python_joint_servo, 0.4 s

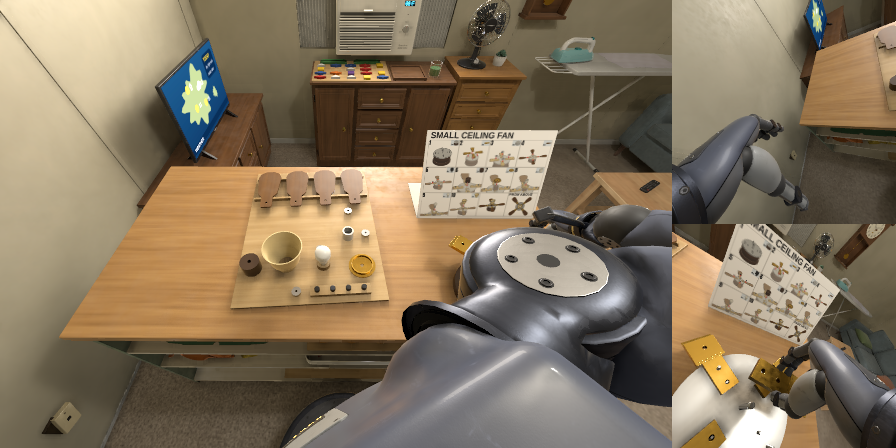R joints 71 147 -115 118 45 -23 62, 78 -650 200, 0 -1 -100, 52 -85 1, 28, tips 15 25 124, 24 67 125, 7 67 125, -10 43 56, -22 42 51. L joints 67 94 -38 138 86 -82 46, 379 332 433, 0 0 -100, -100 0 0, 96, tips 15 12 123, 21 -106 124, 4 -106 125, -13 -107 122, -28 -104 102. Torso joints 867. Base. Head -40 50. Camera 108 -49 715, 49 -41 -77, -64 -77 0
right.servo_j([1.247, 2.561, -2.003, 2.052, 0.791, -0.409, 1.085])
right.gripper.move(0.028)
right.move_thumb(0.015, 0.025, 0.124)
right.move_index(0.024, 0.067, 0.125)
right.move_middle(0.007, 0.067, 0.125)
right.move_ring(-0.010, 0.043, 0.056)
right.move_little(-0.022, 0.042, 0.051)
left.servo_j([1.166, 1.636, -0.668, 2.412, 1.499, -1.431, 0.810])
left.gripper.move(0.096)
left.move_thumb(0.015, 0.012, 0.123)
left.move_index(0.021, -0.106, 0.124)
left.move_middle(0.004, -0.106, 0.125)
left.move_ring(-0.013, -0.107, 0.122)
left.move_little(-0.028, -0.104, 0.102)
torso.move(0.867)
base.move(0.000, 0.000, 0.000)
head.move(-0.695, 0.881)

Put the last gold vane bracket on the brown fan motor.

right.servo_j([0.956, 2.566, -2.126, 2.131, 0.105, -0.377, 2.089])
right.gripper.move(0.013)
right.move_thumb(0.019, 0.060, 0.109)
right.move_index(0.021, 0.047, 0.118)
right.move_middle(0.005, 0.049, 0.118)
right.move_ring(-0.010, 0.043, 0.055)
left.servo_j([1.166, 1.639, -0.667, 2.413, 1.501, -1.430, 0.809])
head.move(-0.694, 0.880)
